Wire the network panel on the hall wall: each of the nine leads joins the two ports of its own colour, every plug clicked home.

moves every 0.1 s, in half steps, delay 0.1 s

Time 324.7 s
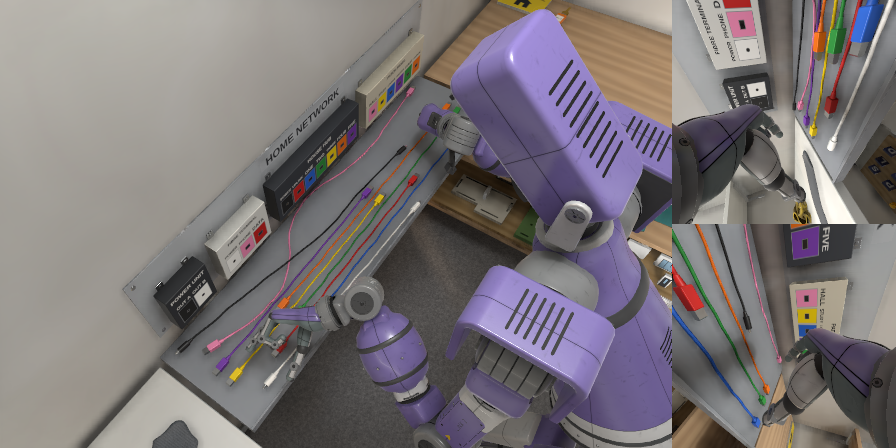C555 R554743497543566562418500557054t515499625i515594626m506543574r490540566e624735447 L457744344450549428582500443055t515501625i515406626m506456575r490460566e538751309

R485486479t500511500i500488500 L501476504503500498500t500489500i500512500
R482492474t500512500i500488500 L501474509505500497500t500488500i500512500
R479496470t500511500i500488500 L502474513505500497500t500489500i500512500
R476500466t500509500i500488500 L503482522507500495500t500491500i500512500
R474502467t500509500i500488500 L505494528507500495500t500491500i500512500e478496520
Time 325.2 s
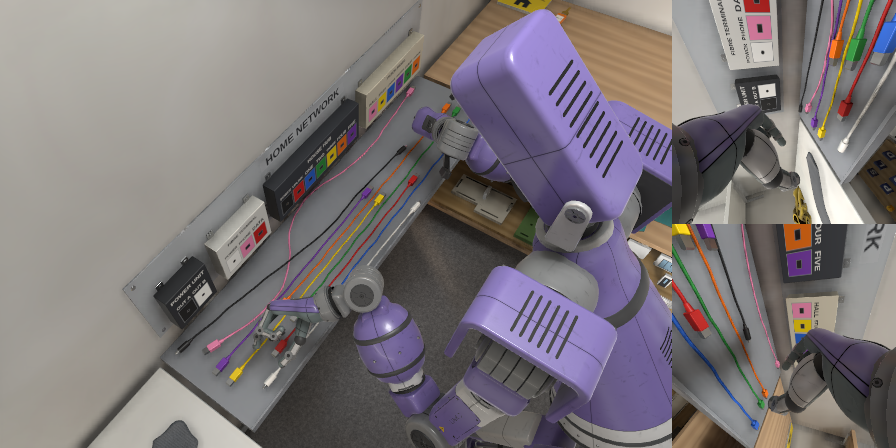C555 R550741490543566562418500557027t515517625i515575626m506543574r490540566e618736447 L457737346451553431582500443028t515483625i515425626m506456575r490460566e535751314

R475506464t500509500i500495500 L505506531507500495500t500491500i500505500e472492509
R475508464t500510500i500494500 L503514529507498495500t500490500i500506500e484496509
R474508462t500503499i500495499 L503518529508498494500t500497499i500505499m500500499
R476510466t500501500i500497500 L505520528508500494500t500499500i500502500m500500499
R476512466t500501499i500498499 L506524525507502495500t500498499i500502499
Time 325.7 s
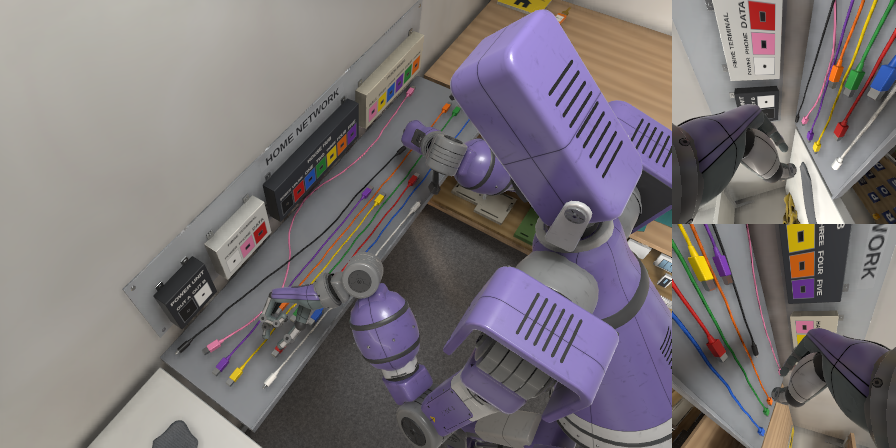C555 R543742481543566562418500557011t515528624i516563625m506543574r490540566e610740444 L459740354455559434582500443011t515472624i516437625m506456574r490460566e531750319

R476514466t500507499i500494499m500500499r500500499 L503526522507500495500t500493499i500506499m500500499r500500499e497500500
R478516469t500501500i499500500m500500501r500501500 L503526518507500495500t500499500i500499500m500500501r500500501e486496490
R481518472t500503499i500497499m500501500r500500499 L500526514507500495500t500497499i500503499m500501500r500500499e491496491
R483520475t500499501i500503501m500500501r500500501 L502526510t500501501i500497501m500500501r500500501e504500495
R486522480 L503524508
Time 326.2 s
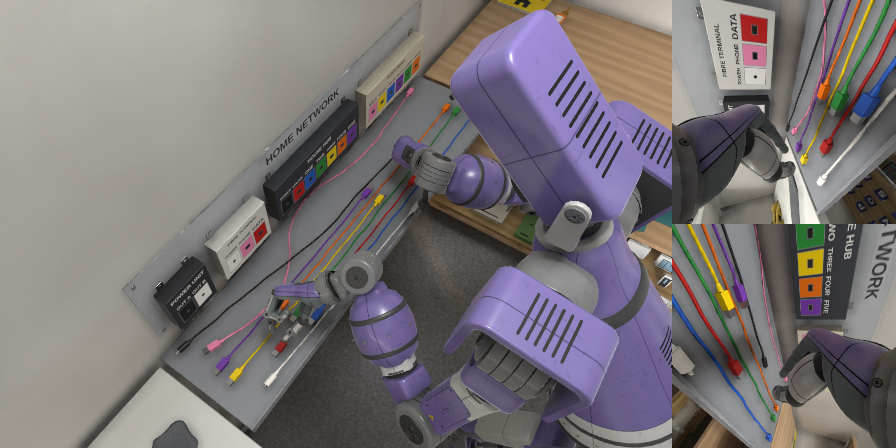C555 R537746472543566562418500557006t515531624i516560624m506544574r490540565e604742439 L460747359457565437582500443005t515468624i516440624m506457574r490460566e530750319

R490524485 L502524506502500499500i499497501
R492522489 L501522504
R494522492 L501518504
R497522495 L501516502
R499518498 L500516500
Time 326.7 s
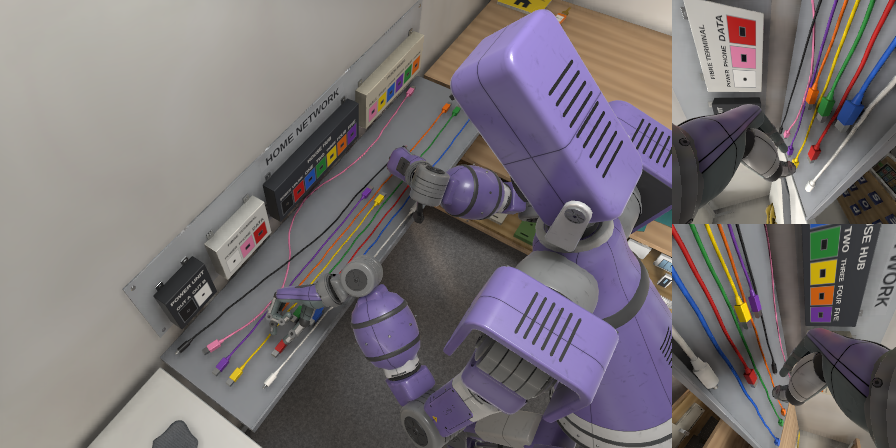C555 R535752469543566562418500557008t515530625i516563626m506543574r490540567e603744436 L460753361457566438582500443008t515470625i515437626m506456574r490460566e532751318

R500516500 L500514500
R500514500 L500510500
R500510500 L500508500
R500506500
hold
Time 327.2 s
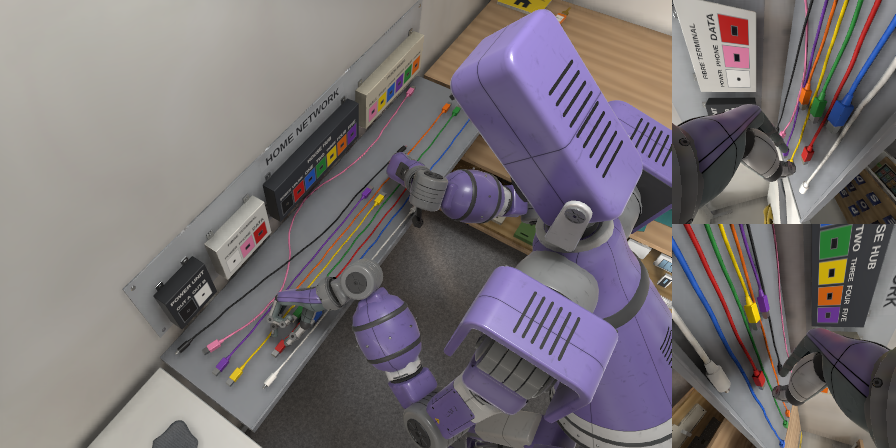C555 R535756469543566562418500557008t515530625i516563626m506543574r490540567e605745435 L460756361457566438582500443008t515470625i515437626m506456574r490460566e534751317

hold
hold
R500508497 L501510502
R500518497 L501520502
R500526497 L502526503500502500500
R500528500 L501528502500504500500
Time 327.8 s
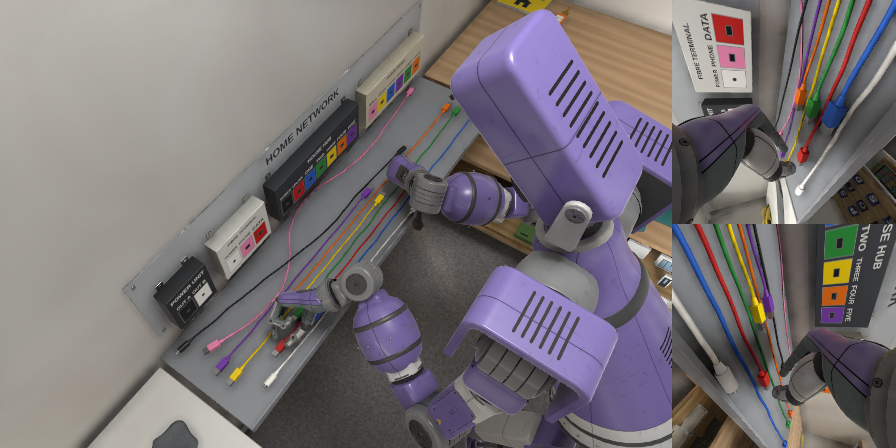C555 R535758469543566562418500557008t515530625i516563626m506543574r490540567e605745434 L460758361457566438582500443008t515470625i515437626m506456574r490460566e534751317

R500526500e507500500 L500526500
R500522500 L500522500
R500516500 L501516502
R500512500 L500512500
R500506500 L500506500
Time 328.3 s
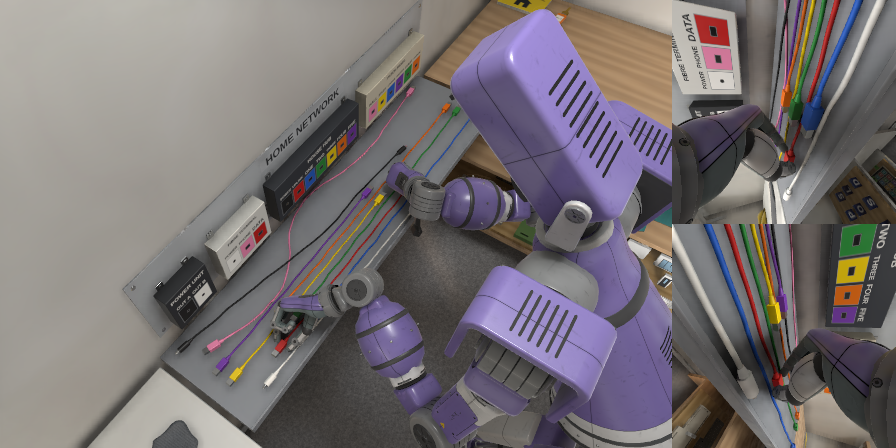C555 R535764469543566562418500557008t515530625i516563626m506543574r490540567e607746433 L460764362456565439581500442008t515470625i515437626m506456574r490460566e536751315

hold
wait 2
Rt501507500i500494500 Lt500494500i501505500
hold
Rt501507500i501493500 Lt500494500i501506500
Rt502506498i501495498r500500499 Lt500496499i500504499
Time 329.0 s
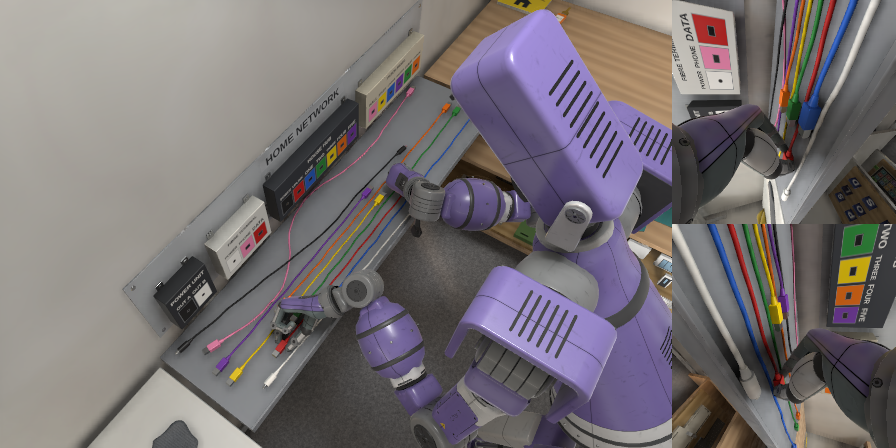C555 R535764468543566562418500557004t514533625i516560626m506543574r490540567e607746433 L460765361456566439581500442003t515466625i516439626m506456574r490460566e537752315

Rt502513496i502487496m500500498r500500498 Lt500490496i501510496m500500498r500500498
Rt503520493i503481493m500500497r500500497 Lt501484494i502516494m500500497r500500497
R498494497t503522493i503480493m500500497r500500497 L501494502t502482493i503517493m500500497r500500497
R494478492i503480492m500500497r500500497 L503486505m500500497r500500497
R490460485m500500497r500500497 L507474510m500500497r500500497e486498508
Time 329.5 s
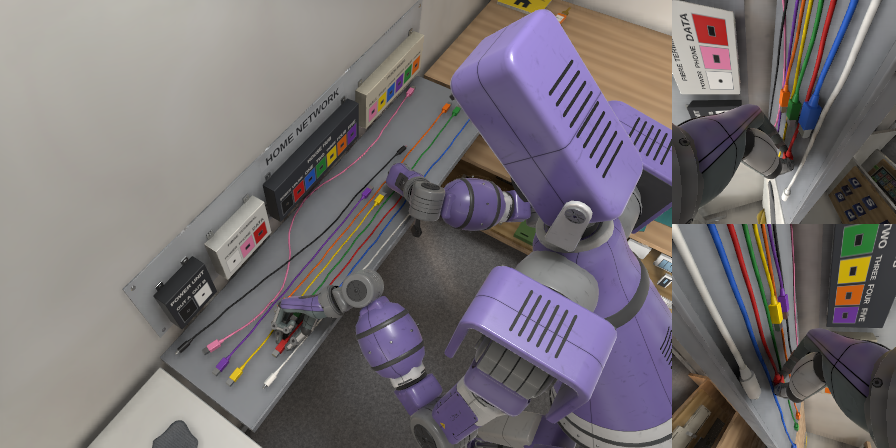C555 R535764468543566562418500557001t514534625i516558626m506543572r490540564e607746433 L460764361456566439581500442001t515465624i516441625m506456572r490460564e537752315

R485446479498498501500m500500497r500500497 L510464515m500500497r500500497e478496510
R484434474498490501500 L511458519500504500500m500500497r500500497e480496514
R485428471495478503500m500500497r500501497 L513454525500514500500e485496510
R486430473493470505500 L514456527500524500500m500500497r500499497
R487442478492466503500m500500497r500501498 L512464521500530500500
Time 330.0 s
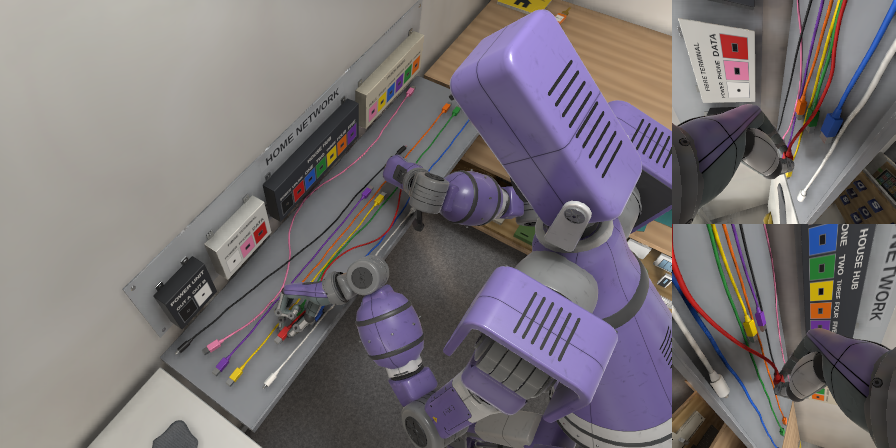C555 R531749463537567564413500550001t514535625i516558626m506544568r490541559e601745434 L463755366453566441578500438001t515465624i516441625m506456568r490460559e532751317

R485452479492464503500 L510470518500534500500m500500497
R482458478492464503500m500500497r500501498 L508474519500536500500m500500497r500499499
R480466475492464503500 L508476521500538500500
R474468474493464500500 L506478523500538500500
R471474472493464500500m500501499r500501500 L506478523500540500500m500499499r500499499
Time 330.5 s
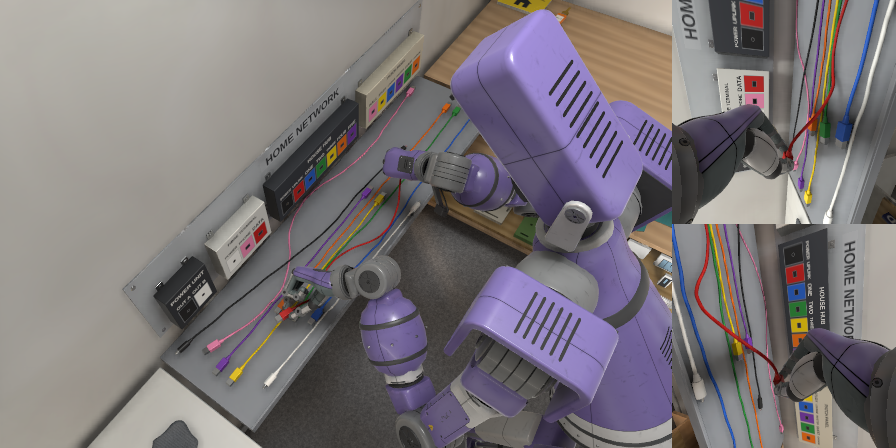C555 R526737456513573567402500520001t514535625i516558626m506544564r490542556e601742439 L465747372437565458556500417001t515464624i516441625m507456563r490458557e529749312

R468482471496464501500 L504480524500540500500
R466488472497464500500 L504482524500538500500
R464492474498464501500e495488518 L503484525502538499500
R464496474498464501500e499488516 L503484525502538499500
R463500472500464500500 L503484525500538500500
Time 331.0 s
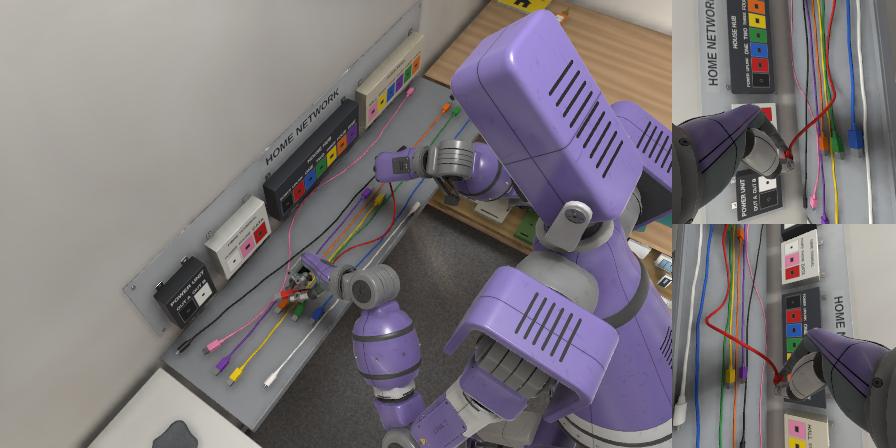C555 R517733449491575565401500487002t514535625i516558626m506545563r490543556e599740442 L466742380426565482523500403002t515464624i516441625m507455562r490457556e523746304

R463500472501466502500 L501484526500538500500
R463502472501464502500 L499486527500538500500
R464500474504464502500 L499488527502538499500
R464500474505464504500 L497488527500540497500
R464502474505464504500 L497490527499540498500
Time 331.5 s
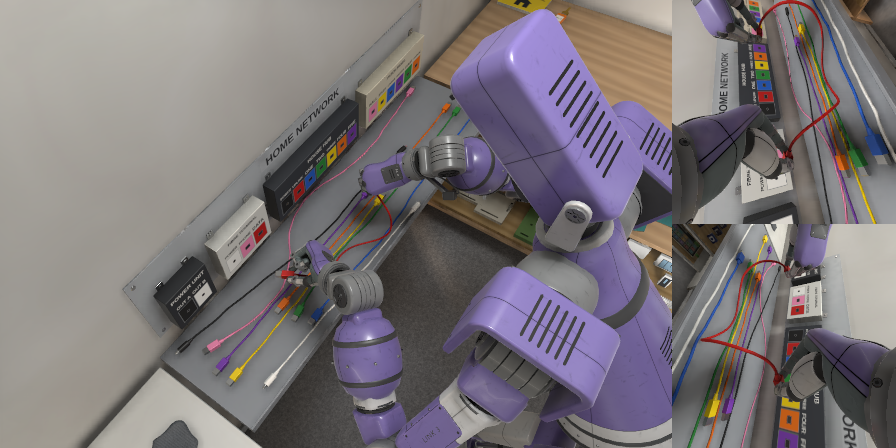C555 R506732441470574560411500455002t514535625i516558626m506545563r490543556e597737445 L466738388425565509488500401002t515464624i516441625m507455562r490457556e513739297

R460502474505464504500 L493490529500540500500
R460502477506464505500 L492494530502538499500
R456504479507464507500 L487496531502538499500
R451508483505466507500 L483498531500532500500
R440512488505468507500 L476500536500528500500
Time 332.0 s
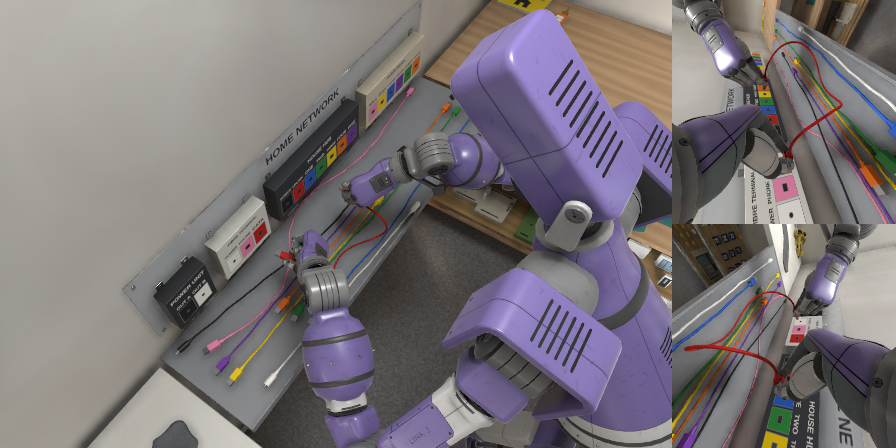C555 R495733435449569551429500429002t513535625i516558626m506545563r490543556e595734449 L465736396433566534455500411002t515464624i516441625m507455562r490457556e503729294

R439514496503478505500 L475506537502518499500
R445516504502488503500 L476510532502508499500
R454516508 L478510525500502500500
R465512510 L483508517
R476508507 L489506512
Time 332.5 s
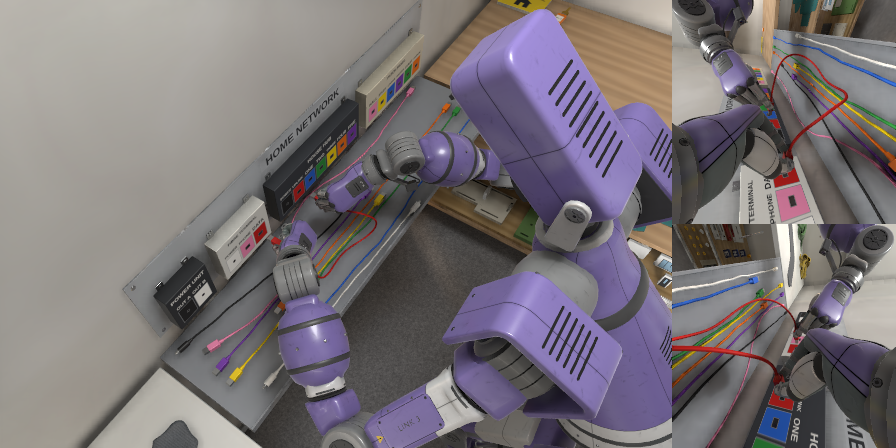C555 R480736434438566544443500418002t513535625i516558626m506545563r490543556e587731449 L459737405438566543443500418002t515464624i516441625m507455562r490457556e497727301

hold
hold
hold
hold
R496500505496500501500 L494500502502502499500
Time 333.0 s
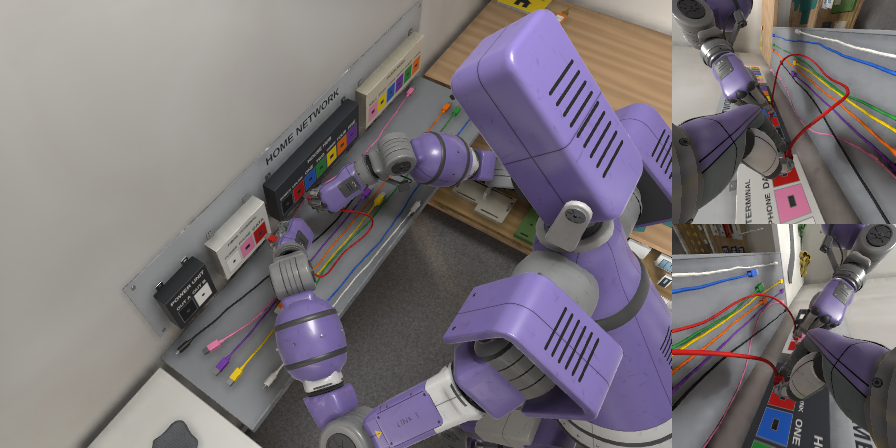C555 R477737434438565544443500418002t513535625i516558626m506545563r490543556e585731449 L457738407438565543443500418002t515464624i516441625m507455562r490457556e497727303

R490500510492500503500 L488500504
R486498512491502504500 L486498505503500498500
R486498512489502505500 L487498506502500496500
R488498511491502504500 L487500506
R489500508 L490500507t503483494
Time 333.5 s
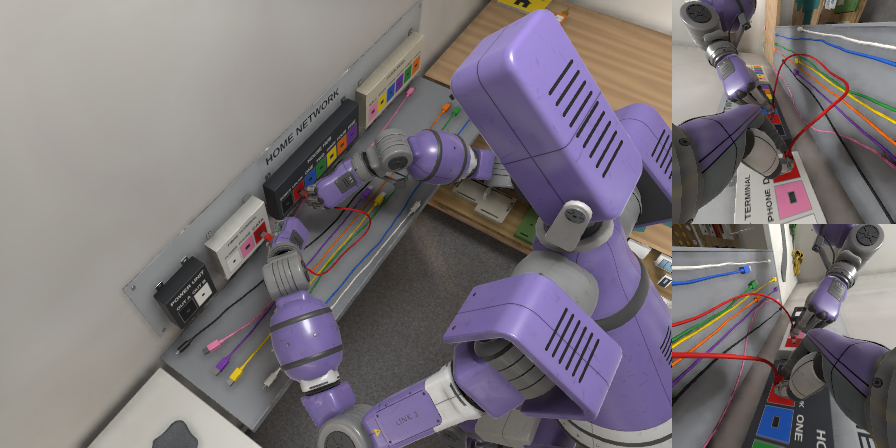C555 R474737436437567540442493419002t513535625i516558626m506545563r490543556e585731449 L455738408439566544443502418002t515464624i516441625m507455562r490457556e496726304

R490500507 L492500506
R492500506 L492500506
R492500506500500500500 L493500505
R493502505
hold
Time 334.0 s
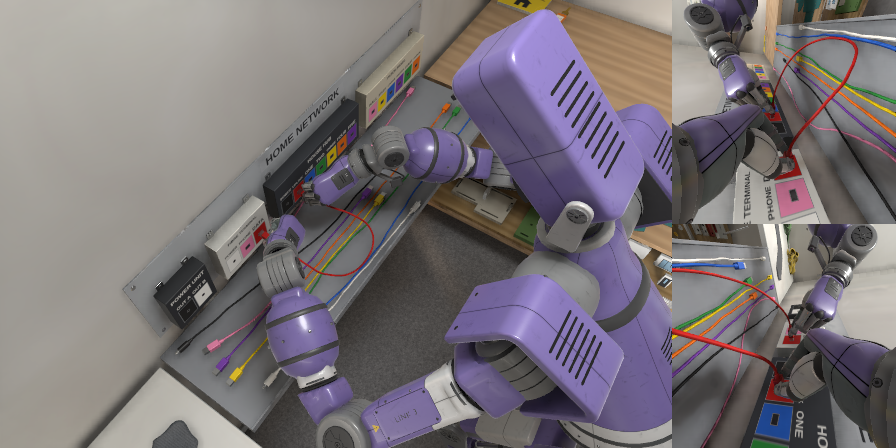C555 R473737438437567538442491419002t514535625i516557626m506545563r490543556e584730449 L453737409440566545442503418002t516465624i516441625m507455562r490457556e495726306

hold
hold
R491502509t504525490i504477490 L491502504t503479492i504520492m500500501
R488504514t505535483i506467482 L485504506t504469485i506530485r500500501
R484504516t506538481i508464480 L483504507t504466483i505533482
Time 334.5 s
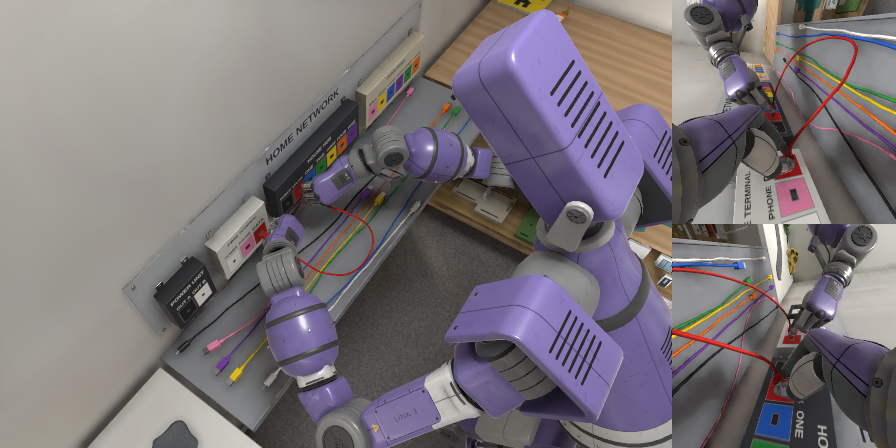C555 R472737438437567538442491419001t514535625i516557626m506545563r490543556e583730449 L453737409440566545442503418001t516464624i517441625m507455563r490457556e495726306

R484504516t506538481 L481502508i504534481
R483504517i507464479 L480502509r500500499
R482504520 L480504509
hold
hold
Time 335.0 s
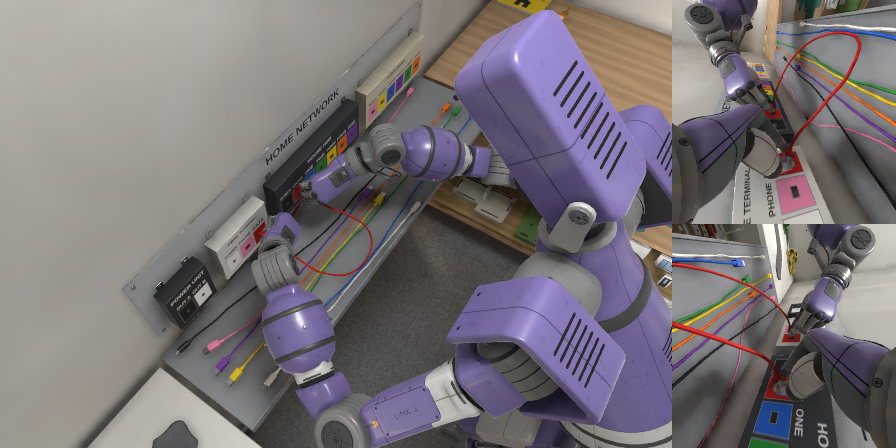C555 R471737439437568538442491419000t516536625i517557626m506545563r490543556e582729449 L451737410440566545442503419000t517463624i517441625m507455563r490457556e494725308

R486506515 L488504504
R489506512 L490504502
L490504502
R489506512
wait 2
R492504510t505546472i509456470
R496504508t506547471i510454468
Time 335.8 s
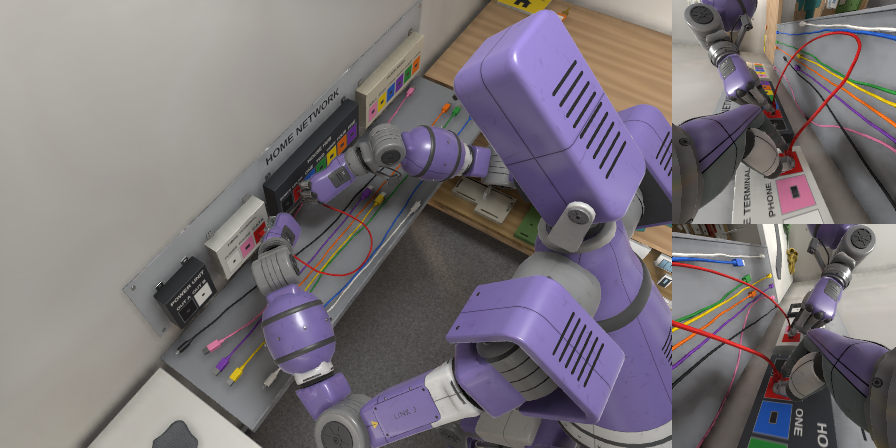C555 R471737439436567538442491419001t516536625i517557626m506545563r490543556e582729449 L451737410440566545442503419000t517463624i517441625m507455563r490457555e494725308

R492506510t506547470i510454467
R486504512t507545472i511452466
R481504515i511450465
R477504519t506541474i511449464
R476506522t506542472i511449466
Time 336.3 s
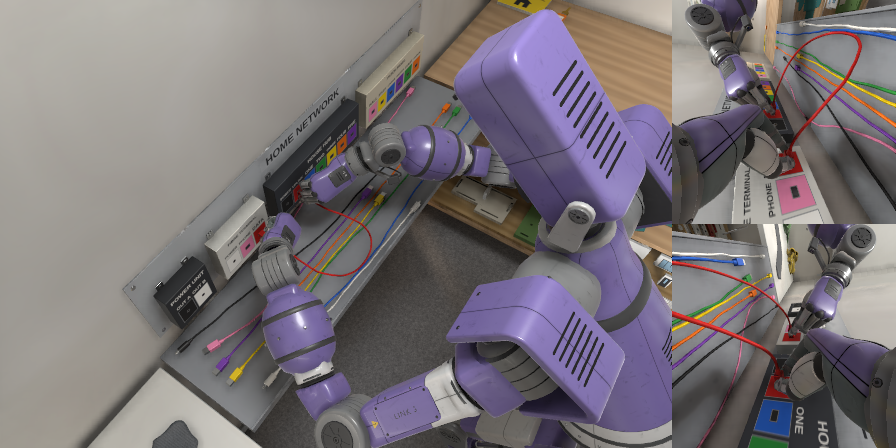C555 R471737439437567538442491419000t517540623i516562626m506545563r490543556e582729449 L451737410440566545442503419000t517463624i517441625m507455563r490457555e494725308

R474506523
R480506517
hold
R480508517
hold
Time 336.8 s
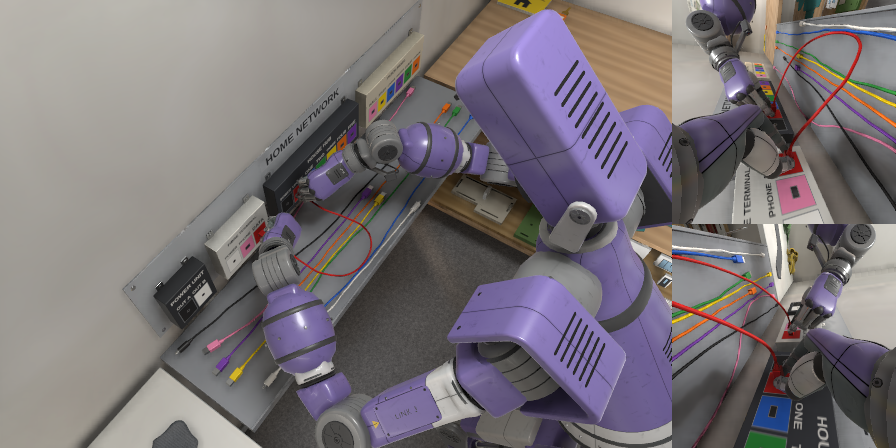C555 R470737441436568537443491418000t519542622i516563626m506545563r490543556e581728450 L451737410440566545442503419000t517463624i517441625m507455563r490457555e494725308

R485506510
R489506505
R488506504
hold
R488504504
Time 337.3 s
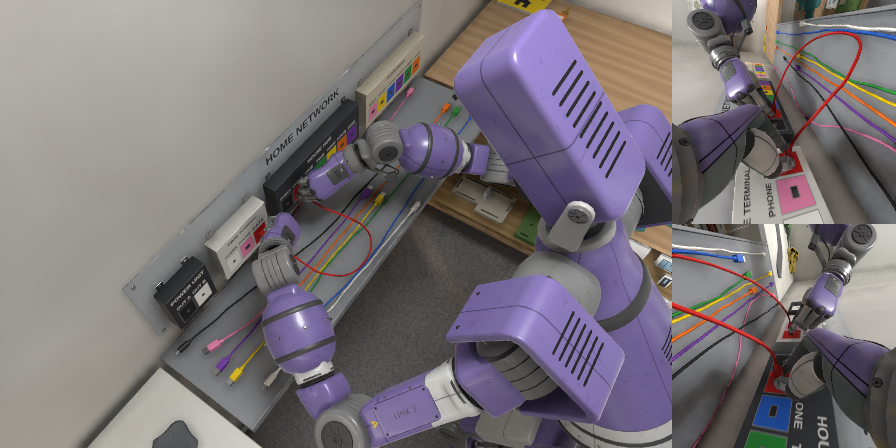C555 R470737441436567538442491419000t518542622i516564626m506545563r490543556e582729450 L451737410440566545442503419000t517463624i517441625m507455563r490457555e494725307

hold
Rt503532482i508458478 L490502502t502474489i504527488
R494502502500500500500t501512496i502484496 L494502502500500500500t501491497i501510497
R501500502t500499500i500501500 L497500500t500501500i500499500
Ri500502500 L499500498t500501500
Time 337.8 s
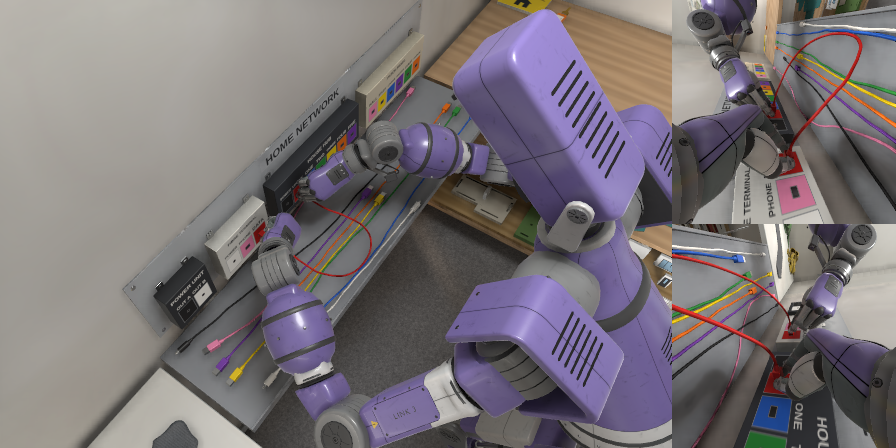C555 R470737441436567537443491418000t518540623i516563627m506545563r490543556e582729450 L451737410440567545442503419002t517464624i517440626m507455563r490457555e494725307

R503502500t500499499i500502499 Lt500502500i500499500
R508502494t500499499i500502499 Lt500502500i500499500
R516502489t500497500i500503500 Lt500503500i500498500
R520502486i500503500 Lt500502500i500499499
R518502487t499495501i499500500m500499502r500499502
